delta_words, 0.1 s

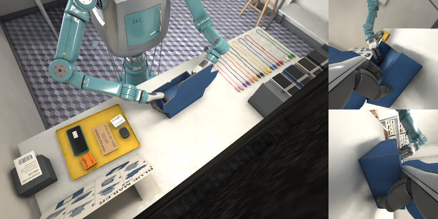R 53 869 493, 49 78 -39, 78 -20 59, 5, tips 13 35 123, 21 54 124, 4 56 125. L 221 832 641, -1 95 -31, 81 19 56, 3, tips 15 -36 124, 21 -54 125, 4 -54 126. Base. Camera 890, 5 87 50, 100 -6 0

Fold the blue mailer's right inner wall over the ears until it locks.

R left 3 down 19 near 1 ccw 1 close 5t503506499i500497499m500497499 L right 1 down 1 near 1 tipaway 0 close 3t506473488i498522488m500509496 B500500500
